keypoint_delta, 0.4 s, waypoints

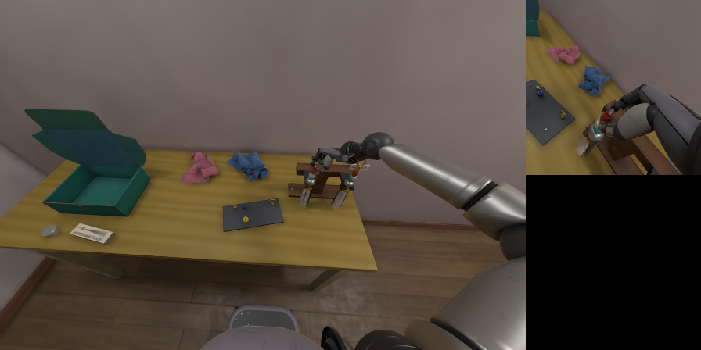R 178 445 408, -39 91 -14, -34 0 94, 7, tips 13 25 104, 13 52 105, 6 38 53, -8 36 46. Base. Camera 694, 0 76 65, 100 0 0

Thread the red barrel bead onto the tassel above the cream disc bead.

R500502500498500506503500493t501507498i501493498m500499501r500500500 B500500500
